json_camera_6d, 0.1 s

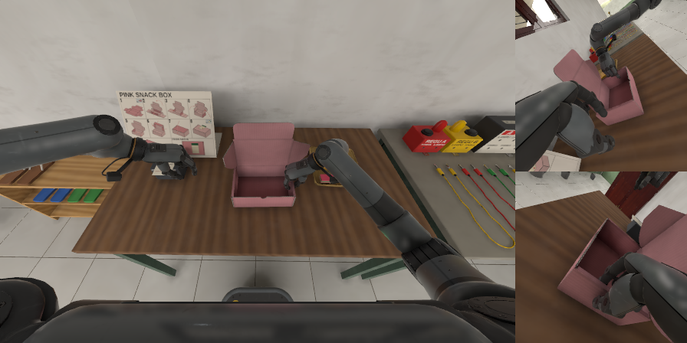R 140 58 708, -1 60 80, -100 -4 2, 0, tips 16 40 123, 25 60 124, 6 45 62, -14 43 56. L -233 5 572, 20 55 81, -92 39 -4, 19, tips 17 -22 124, 26 -71 125, 6 -44 75, -13 -40 67. Base. Head 0 52. Camera 1425, 0 -62 -78
{"right": {"position": [0.140, 0.058, 0.708], "rotation": [-0.044, 0.797, -0.602, -0.999, -0.041, 0.019], "gripper": 0.000, "thumb": [0.016, 0.040, 0.123], "index": [0.025, 0.060, 0.124], "middle": [0.006, 0.045, 0.062], "ring": [-0.014, 0.043, 0.056]}, "left": {"position": [-0.233, 0.005, 0.572], "rotation": [0.338, 0.737, -0.586, -0.921, 0.388, -0.043], "gripper": 0.019, "thumb": [0.017, -0.022, 0.124], "index": [0.026, -0.071, 0.125], "middle": [0.006, -0.044, 0.075], "ring": [-0.013, -0.040, 0.067]}, "base": [0.000, 0.000, 0.000], "head": [0.000, 0.899]}

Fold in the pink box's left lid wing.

{"right": {"position": [0.140, 0.063, 0.713], "rotation": [-0.044, 0.785, -0.617, -0.999, -0.040, 0.020], "gripper": 0.000, "thumb": [0.016, 0.038, 0.124], "index": [0.025, 0.060, 0.123], "middle": [0.006, 0.045, 0.060], "ring": [-0.013, 0.043, 0.056]}, "left": {"position": [-0.233, 0.004, 0.573], "rotation": [0.338, 0.736, -0.587, -0.921, 0.387, -0.044], "gripper": 0.019, "thumb": [0.017, -0.021, 0.123], "index": [0.026, -0.071, 0.125], "middle": [0.006, -0.044, 0.075], "ring": [-0.013, -0.040, 0.066]}, "base": [0.000, 0.000, 0.000], "head": [-0.001, 0.900]}
